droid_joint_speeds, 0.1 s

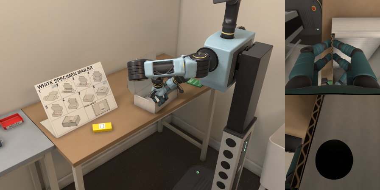R joints 49 28 -97 110 1 -89 0, 446 -74 42, 71 -12 -70, 1 99 -16, 4, tips 19 -11 127, 19 10 126, -19 5 125, -19 -15 129. L joints 88 47 -121 122 73 -52 -103, 349 113 58, 0 -21 -98, 100 -2 0, 0, tips 18 6 130, 19 -6 130, -19 -6 130, -19 6 130. Torso joints 800. Base. Camera -429 1284 991, 52 -67 -53, -78 -62 1

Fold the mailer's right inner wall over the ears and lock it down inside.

[-0.09, 0.11, 0.00, -0.02, -0.11, 0.26, 0.17, 0.98, 0.000, -0.011, 0.010, 0.000, 0.030, 0.020, 0.000, 0.023, 0.021, 0.000, -0.029, 0.020, 0.00, 0.00, 0.00, -0.02, 0.02, 0.00, -0.02, 1.00, 0.000, 0.000, 0.000, 0.000, 0.000, 0.000, 0.000, 0.000, 0.000, 0.000, 0.000, 0.000, -0.001, 0.000, 0.000, 0.00]
